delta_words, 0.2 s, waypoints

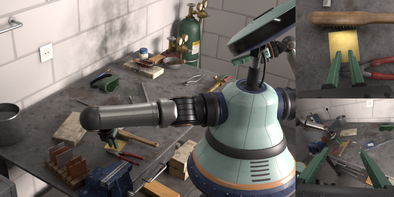R 390 709 1545, -92 38 0, 13 32 94, 80. L -118 1091 1456, 17 90 41, 92 1 -40, 16. Camera 1107, 2 50 86, 100 -3 0

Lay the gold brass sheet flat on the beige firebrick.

R right 0 L right 11 down 3 near 7 ccw 1 open 1
